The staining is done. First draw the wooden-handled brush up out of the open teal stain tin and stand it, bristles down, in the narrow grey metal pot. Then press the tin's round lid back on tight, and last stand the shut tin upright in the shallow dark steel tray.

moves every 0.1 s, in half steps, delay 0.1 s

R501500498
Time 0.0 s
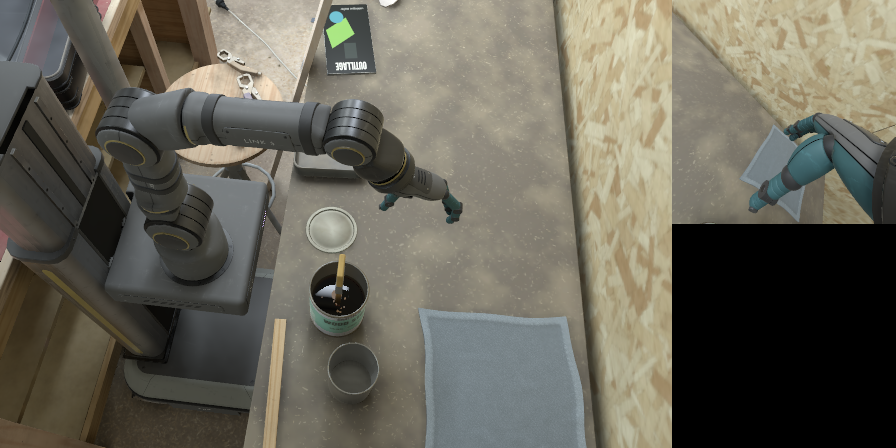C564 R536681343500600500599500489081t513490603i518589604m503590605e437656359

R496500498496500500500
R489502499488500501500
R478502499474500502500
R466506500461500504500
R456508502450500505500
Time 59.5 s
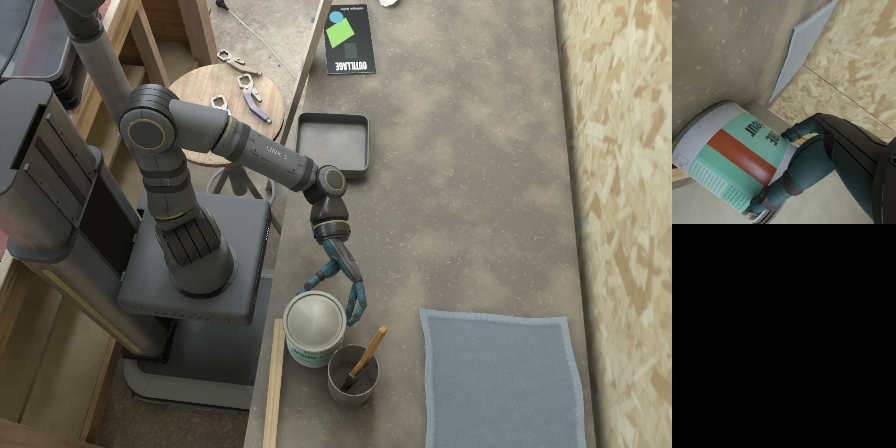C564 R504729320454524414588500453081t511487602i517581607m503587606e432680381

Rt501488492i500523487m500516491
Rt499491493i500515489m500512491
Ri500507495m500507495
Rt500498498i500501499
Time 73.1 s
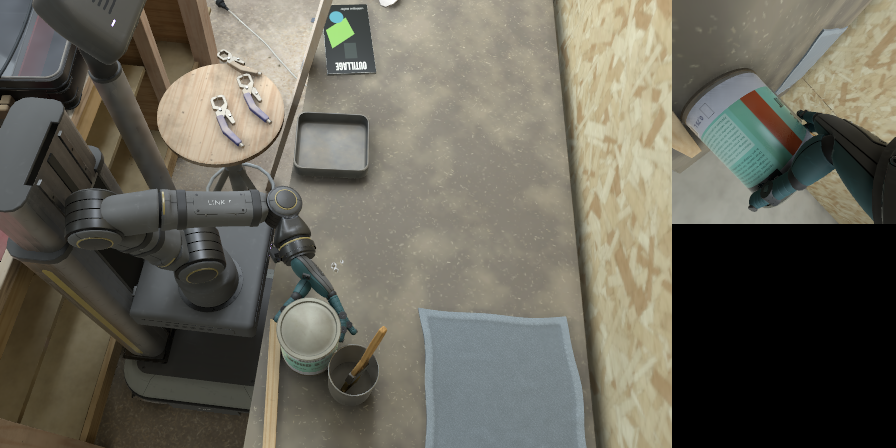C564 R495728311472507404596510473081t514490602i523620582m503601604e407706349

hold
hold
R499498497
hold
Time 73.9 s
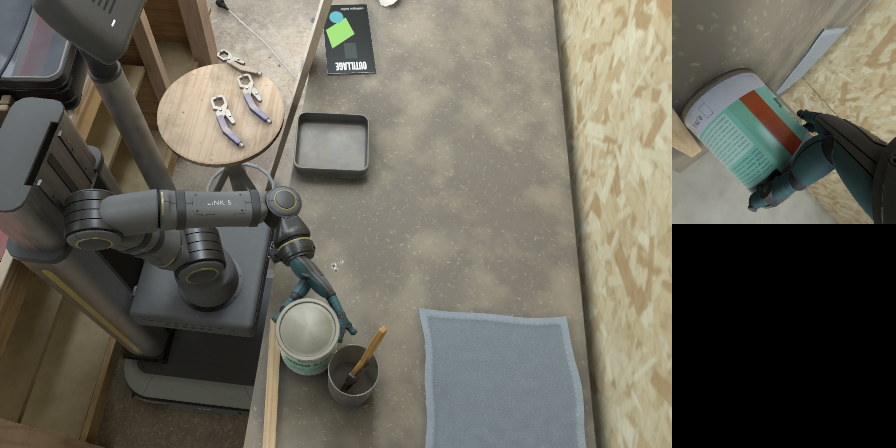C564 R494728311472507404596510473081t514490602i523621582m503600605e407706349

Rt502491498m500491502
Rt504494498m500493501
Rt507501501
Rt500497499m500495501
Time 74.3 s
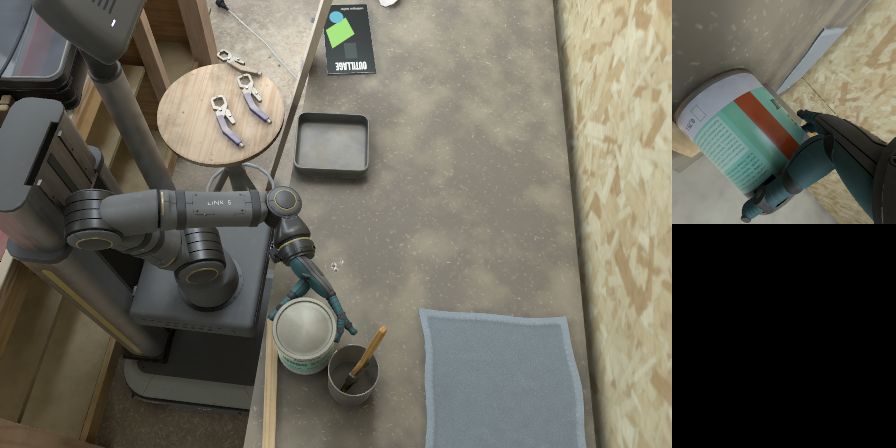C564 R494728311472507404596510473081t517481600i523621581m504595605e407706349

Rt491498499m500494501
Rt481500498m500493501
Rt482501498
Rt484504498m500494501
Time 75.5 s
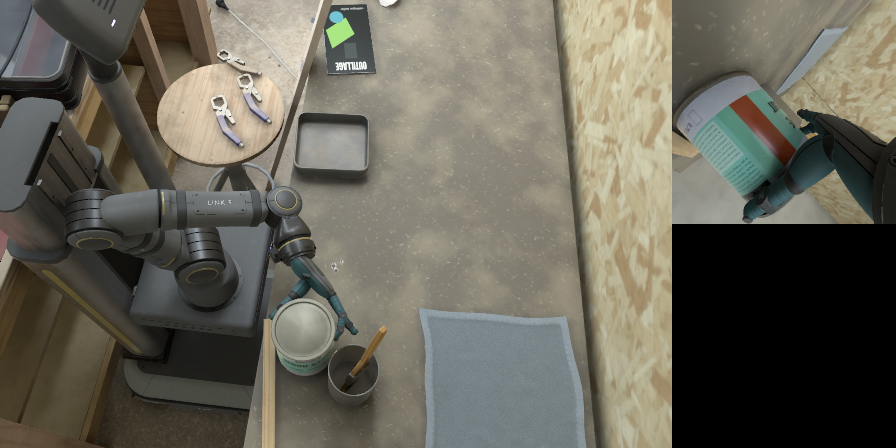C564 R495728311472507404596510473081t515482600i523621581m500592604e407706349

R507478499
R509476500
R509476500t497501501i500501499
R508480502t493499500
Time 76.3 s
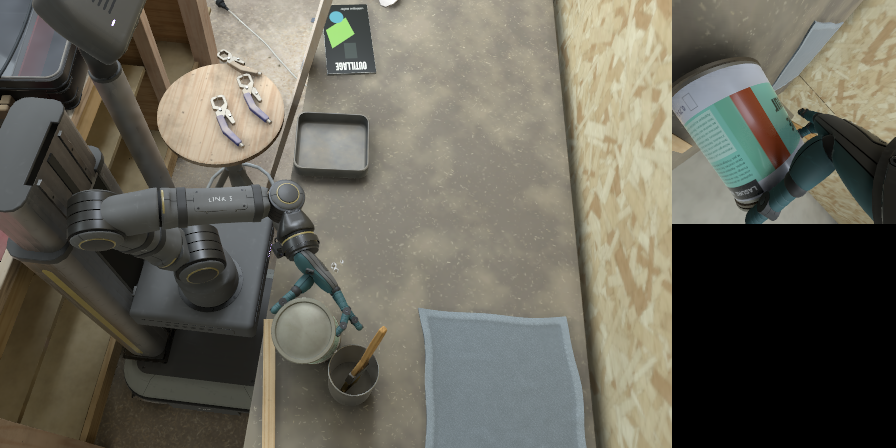C564 R496723311472507404596510473081t511478598i523622580m501588604e408705348

Rt500505502
R501500498t512501502m499496499
Rt520499501m498497499
Rt516498501m498502499
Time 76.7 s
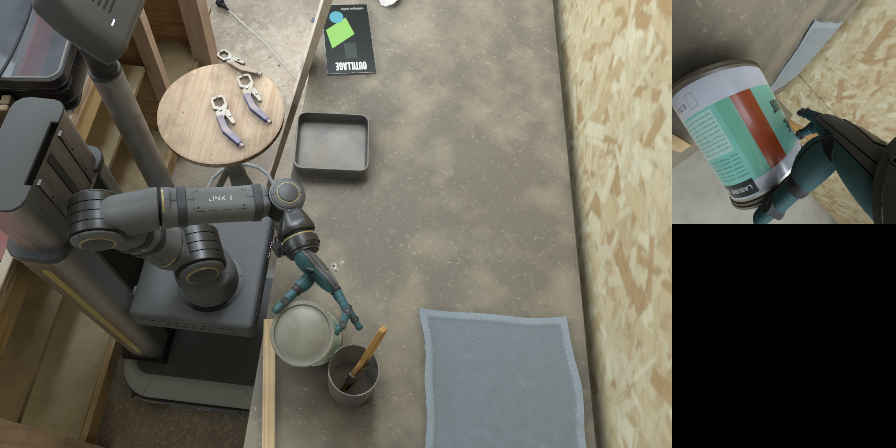C564 R496722311472507404596510473081t504482599i523621581m500586604e408705348

hold
R501500498t485501499m500499500
Rt475500496m501495500
Rt477501497m501493500
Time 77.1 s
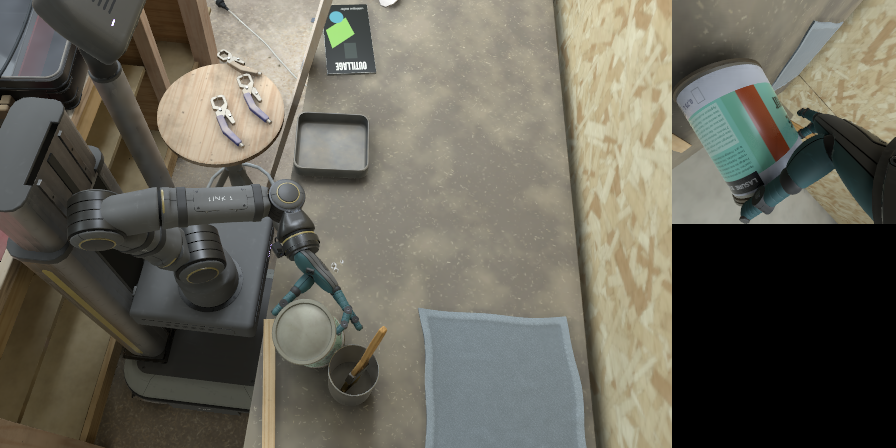C564 R496722311472507404596510473081t512481600i523621581m499588603e408705348

Rt492502499m501493500
Rt498503501m500496500
R501502498m500496499
Rt499501500m500496499
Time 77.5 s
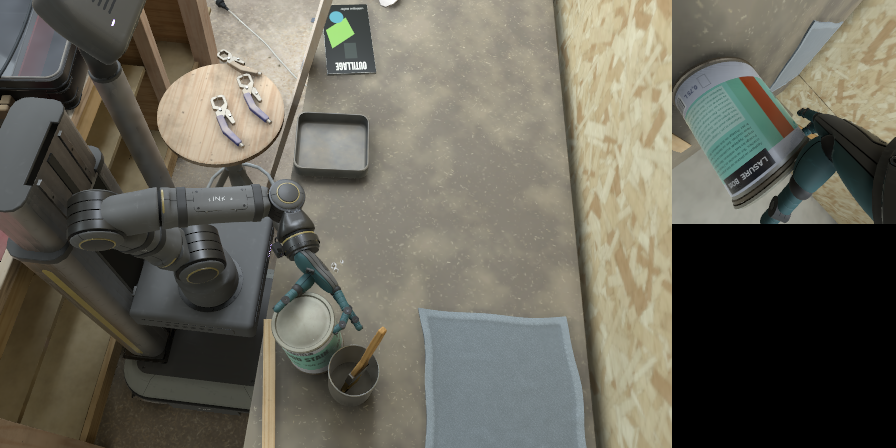C564 R496722311472507404596510473081t497483598i523621581m500583602e408705348

R500500500m500495499
R500500500t499501500
Rm500495499
R503504504m501495499
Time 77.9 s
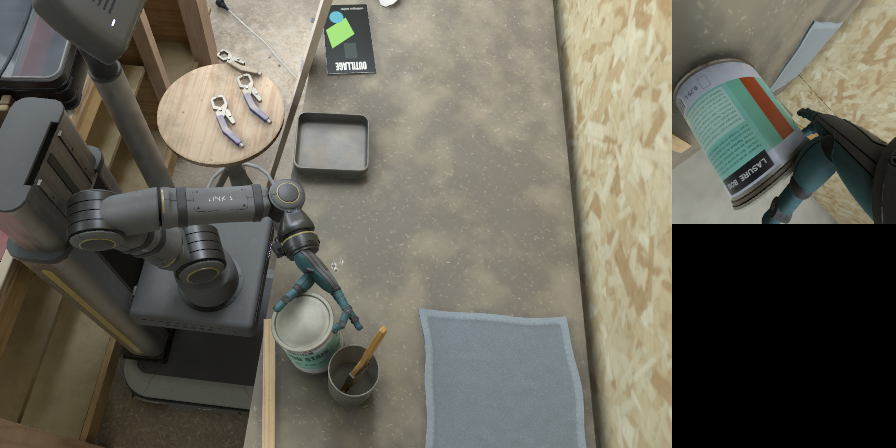C564 R496722311472507404596510473081t496484598i523621581m500582601e408705348

R508506511m501494499
R511510517t501500500
R514512521
R512512520m500496499
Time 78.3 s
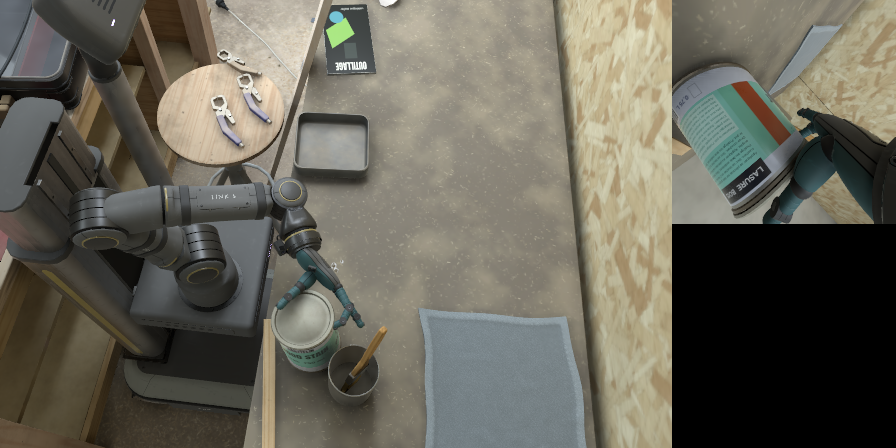C564 R497723313472507404596510473081t496484598i523621581m500579601e409705349

R510514519t501499500m500495499
R508514518t502499500
R509514516t499500500m500495499
R508510511t500501500m501495498
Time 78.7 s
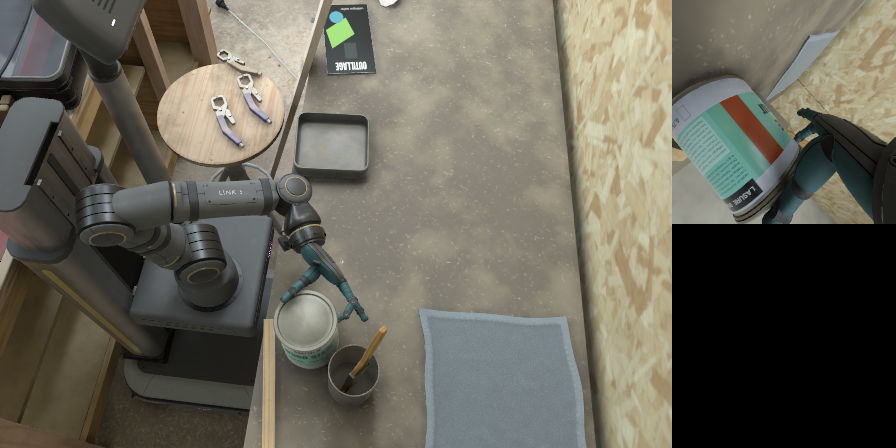C564 R499725316472507404596510473081t496483597i523621581m500577600e412703349

hold
R502502501t502501501
Rm500496499
Rt503500501
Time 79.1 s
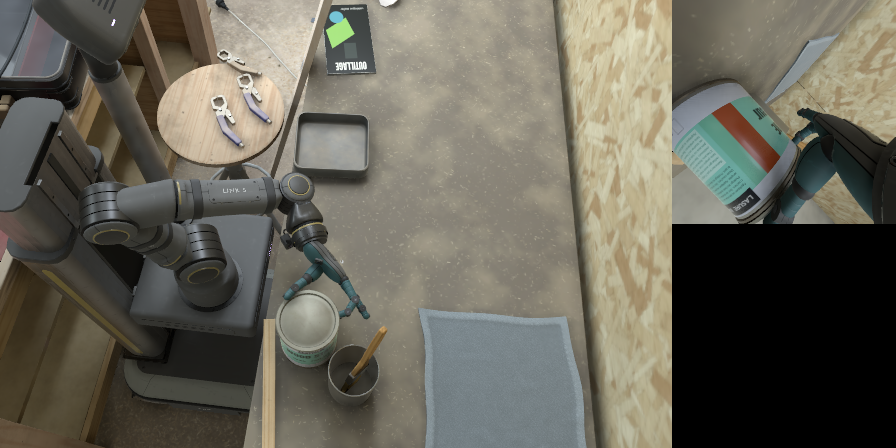C564 R500726318472507404596510473081t495483597i523621581m501576598e414702350

hold
hold
Rt498501501m499498500
Rt501500501m500499500
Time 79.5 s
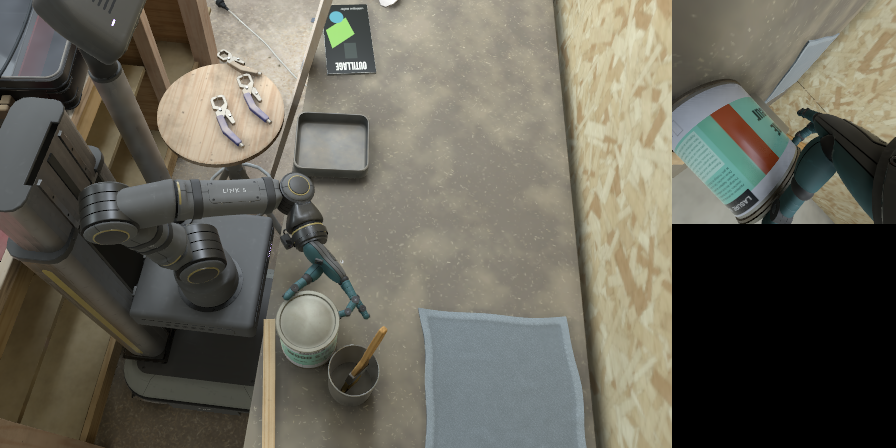C564 R500727318472507404596510473081t496482597i523621581m501575598e414702350

Rt500499499m500501500
Rt502496498
Rt501495498m500501500
Rt500497498m500501500
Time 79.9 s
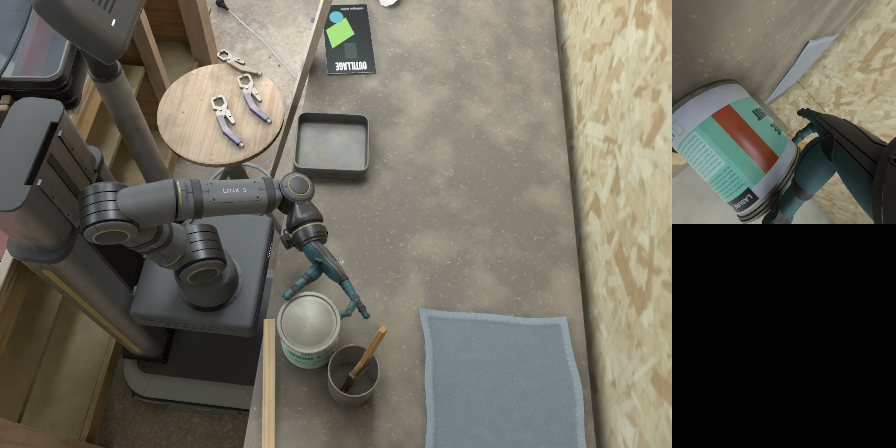C564 R500727318472507404596510473081t496481596i523621581m501578598e414702350

Rt503493495i499498502m500504501
Rt508489492i497494505m501515502
Rt513491494i496492507m502522499
Rt509495496i497493505m502525492
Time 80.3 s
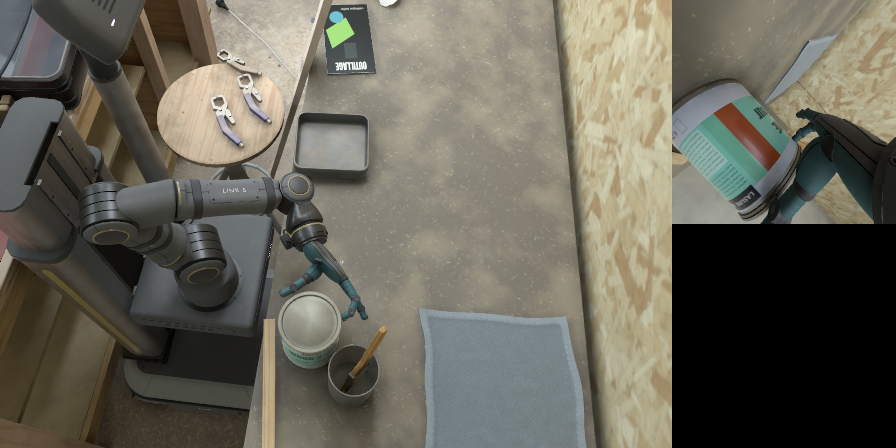C564 R500726318472507404596510473081t499475592i522618583m502584599e413702350

Rt508497498i498495503m501519490
Rt505499500i499496502m500507496
Rt504502503i499498502m500500501
Rt502509507i499493505m500494504
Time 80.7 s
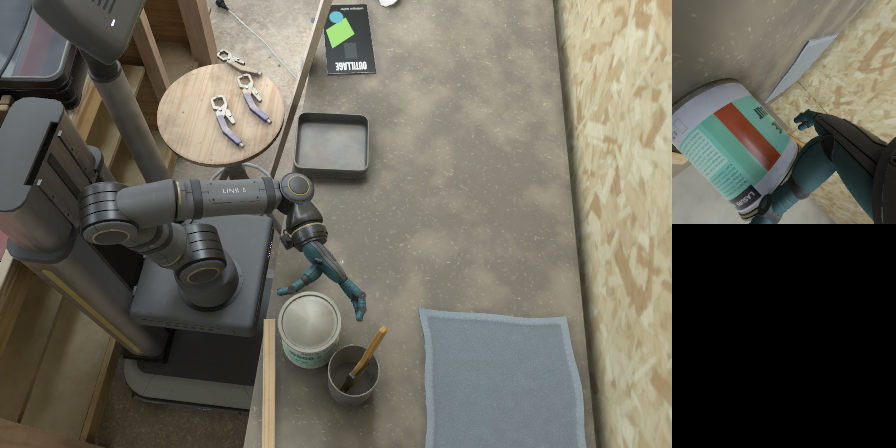C564 R500726318472507404596510473081t512469589i518610589m503609592e413703350

Rt501502502i500497502m500499501
Rt500507504i500495503m500497501
Rt500518509i500488506m500493502
Rt500500501i500500501m500499500
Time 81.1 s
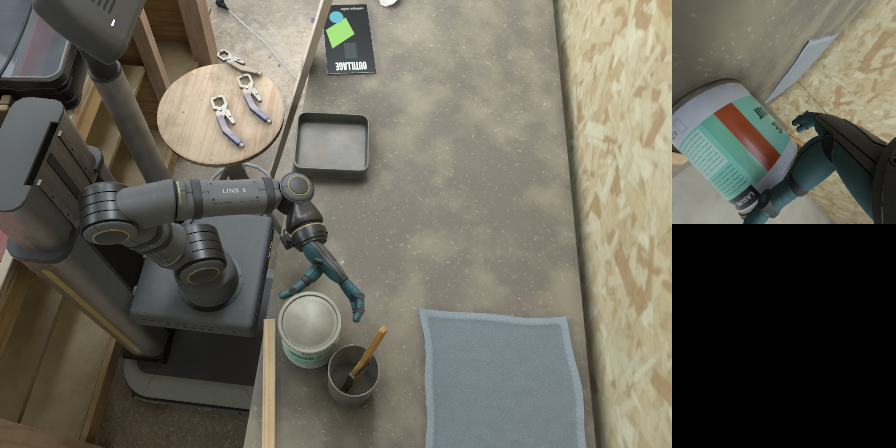C564 R500726318472507404596510473081t513474593i518606592m503605595e413702350

Rt500508504i500494503m500497501
Rt500488493i500506497m500505498
Rt500491495
Ri500506497
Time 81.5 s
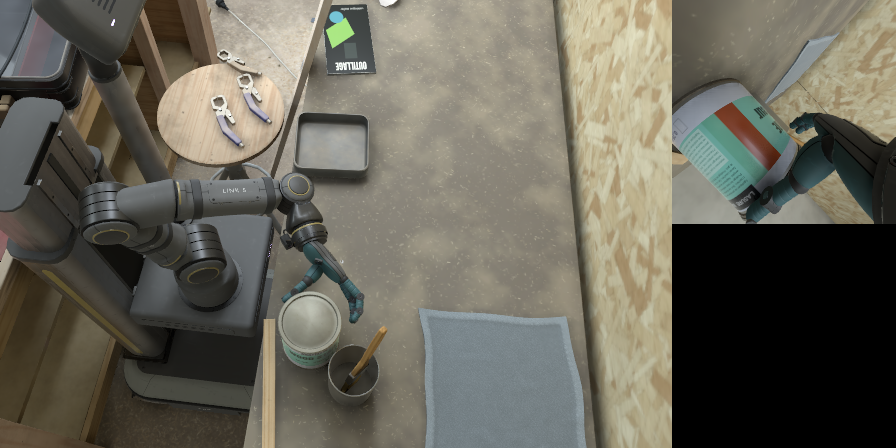C564 R500726318472507404596510473081t513481598i518600596m503602595e413702350

Rt500497498
Rm500501500
R501502498501500498500
R497504494505500496500
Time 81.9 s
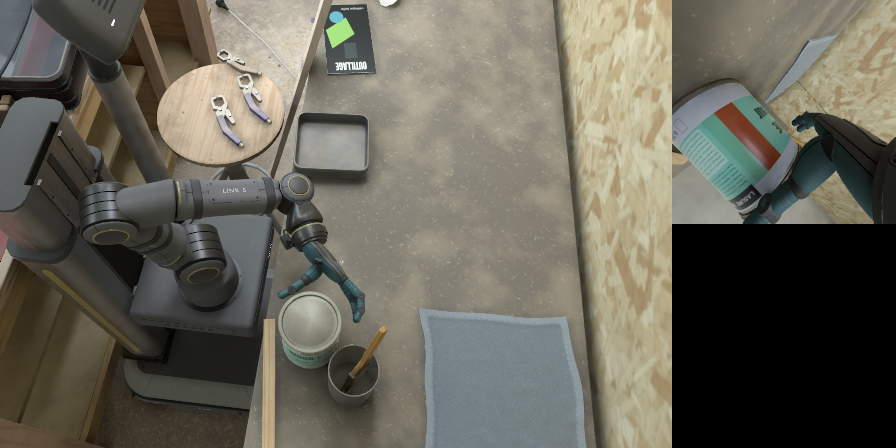C564 R500726318472507404596510473081t513472593i518606593m503606594e413702350

R492510489507500490500
R488514484512502486500
R487516482513502484500
R489514483515502485500
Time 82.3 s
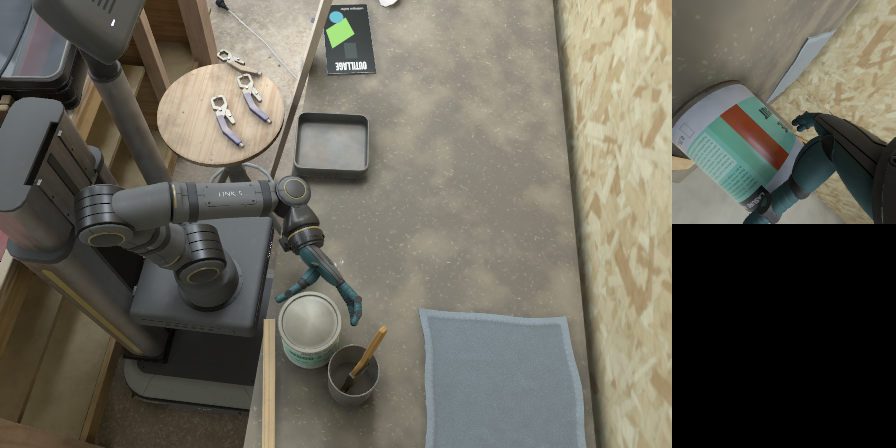C564 R499728316472511405596506473081t513472593i518606593m503607594e412703349

R489512483512502486500
hold
R498504492505500496500
R501502498
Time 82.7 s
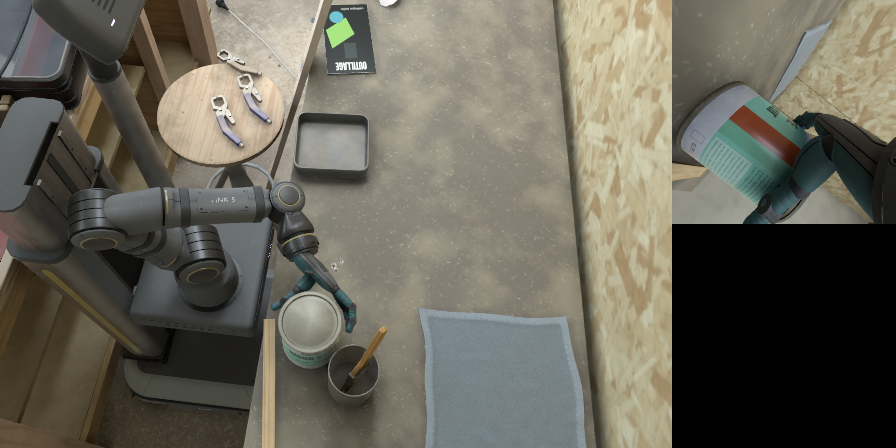C564 R496730314473520406596500472081t513472593i518606593m503607594e409705348

hold
hold
hold
Rt500506504i500494504m500494504
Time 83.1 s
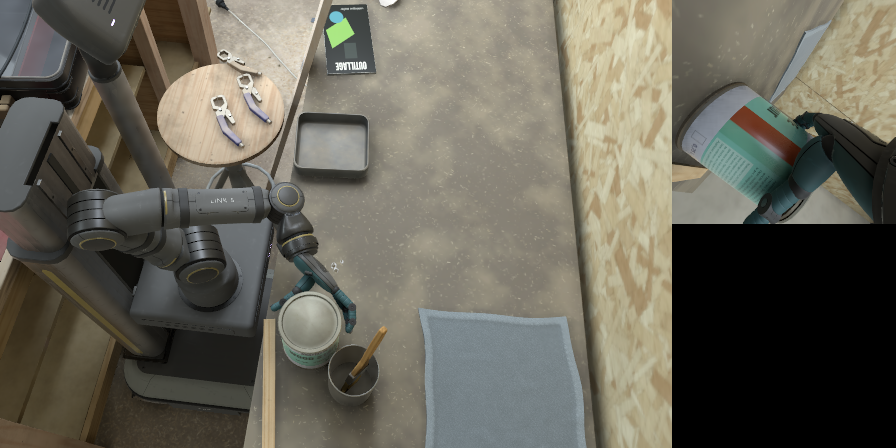C564 R496731314473521406596500472081t513472593i518606593m503607594e408705348

Rt500512507i500488508m500489508
Rt500511507i500489508m500488508
Ri500491506m500493505
Rt500495498i500500499
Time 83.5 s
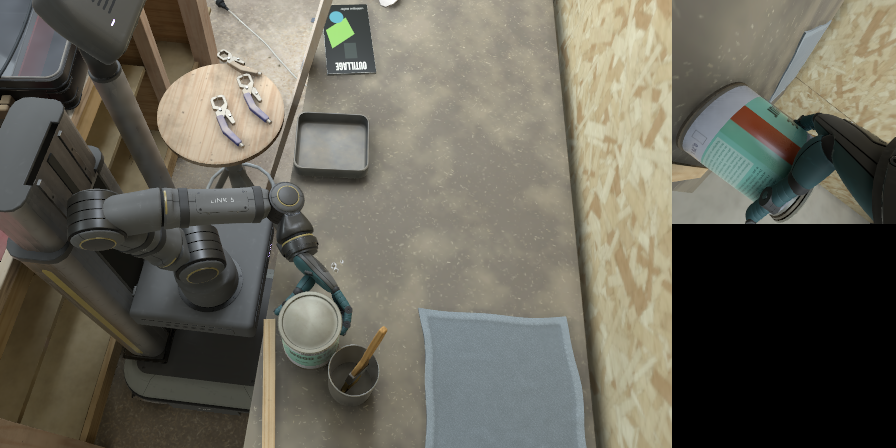C564 R496731314473521406596500472081t513481598i518597600m503598601e408705348

Rt500507503i500488504m500494501
Rt502527507i499477505m500487501
Rt503542507i499468505m500483501
Rt503540505
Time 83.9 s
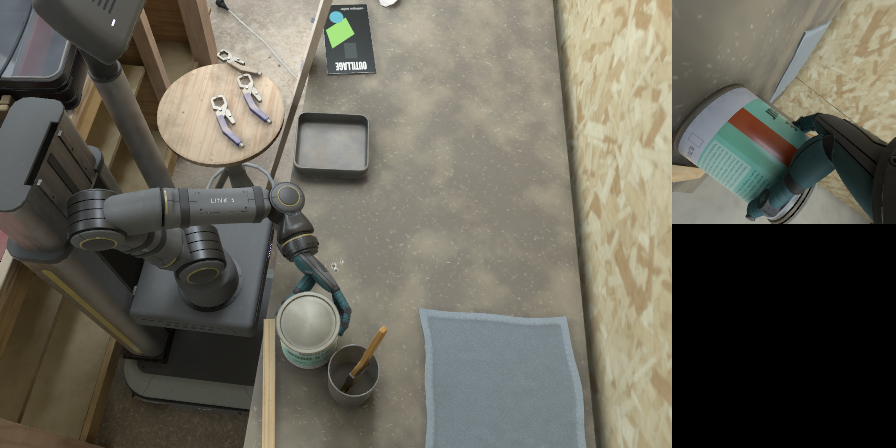C564 R497731314473521406596500472081t513484600i518592602m503593602e408705348

Rt503544502i499464504m500480502
hold
Rm501479502
Rt502541503i500466504m501481502
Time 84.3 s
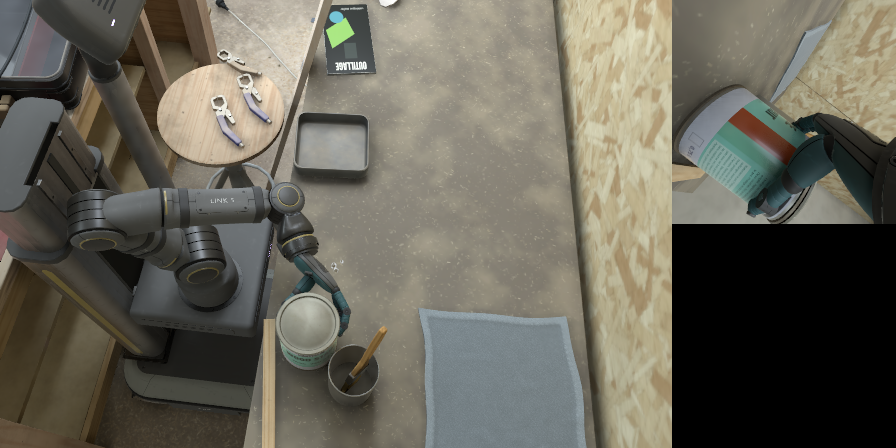C564 R496731314473521406596500472081t513486601i517591602m503592603e408705348

Rt501537504i500470504m501483502
Rt501532504i500474504m501485501
Rt500526504i500479504m501488501
R503500504t500518503i500484504m501491501
